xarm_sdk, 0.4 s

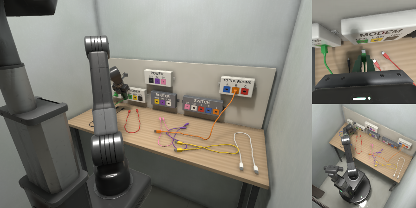R 613 336 99, 45 2 -90, -1 -100 -3, 13. Base. Camera -345 -433 555, 81 43 -39, 46 -89 -2
arm.set_servo_cartesian([612.7, 335.7, 99.0, -178.3, -26.4, -1.2])
arm.set_gripper_position(103)
base.move(0.0, 0.0, 0.0)

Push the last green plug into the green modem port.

arm.set_servo_cartesian([619.9, 335.7, 98.1, -178.4, -26.4, -0.7])
arm.set_gripper_position(2)
base.move(0.1, 0.0, 0.0)
